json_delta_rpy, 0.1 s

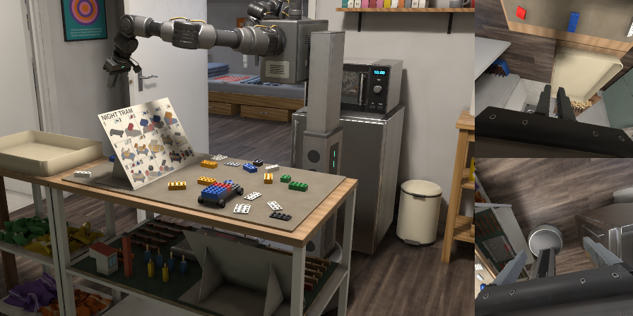R 403 -217 351, 0 0 -100, 0 -100 0, 110. L 579 641 335, 51 -5 -86, 3 100 -4, 14. Base. Camera -931 2094 637, 50 -81 -29, -85 -52 0

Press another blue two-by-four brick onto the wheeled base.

{"base": {"forward": 13.6, "left": 0.0, "turn_left": 0.3}}
